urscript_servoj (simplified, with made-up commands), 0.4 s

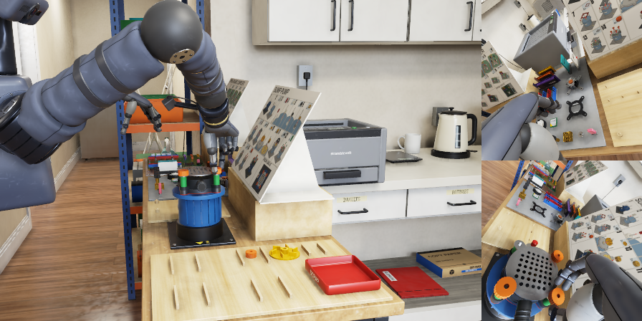R joints 135 46 -137 117 106 -29 9, 499 -134 194, 3 3 -100, 65 76 4, 30, tips 15 25 124, 24 69 125, 6 69 126, -10 40 66, -22 39 60. L joints 66 71 -41 126 70 -91 47, 471 305 240, 0 0 -100, -100 0 0, 96, tips 15 12 123, 21 -106 124, 4 -106 125, -13 -107 122, -28 -104 102. Torso joints 635. Base. Camera -62 -1149 446, 52 83 -20, 85 -53 -1
right: servoj([2.3498, 0.7988, -2.3851, 2.0369, 1.8578, -0.5056, 0.1605])
right: rq_move(176)
right: set_thumb([0.015, 0.025, 0.124])
right: set_index([0.024, 0.069, 0.125])
right: set_middle([0.006, 0.069, 0.126])
right: set_ring([-0.010, 0.040, 0.066])
right: set_little([-0.022, 0.039, 0.060])
left: servoj([1.1481, 1.2401, -0.7213, 2.1970, 1.2250, -1.5881, 0.8156])
left: rq_move(0)
left: set_thumb([0.015, 0.012, 0.123])
left: set_index([0.021, -0.106, 0.124])
left: set_middle([0.004, -0.106, 0.125])
left: set_ring([-0.013, -0.107, 0.122])
left: set_little([-0.028, -0.104, 0.102])
set_torso([0.635])
set_base([0.000, 0.000, 0.0000])

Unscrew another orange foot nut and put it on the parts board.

right: servoj([2.4148, 0.7057, -2.4117, 2.1539, 1.3233, -0.6492, 1.1264])
right: set_thumb([0.015, 0.024, 0.124])
right: set_index([0.024, 0.069, 0.126])
left: servoj([1.1493, 1.2380, -0.7217, 2.1967, 1.2241, -1.5898, 0.8161])
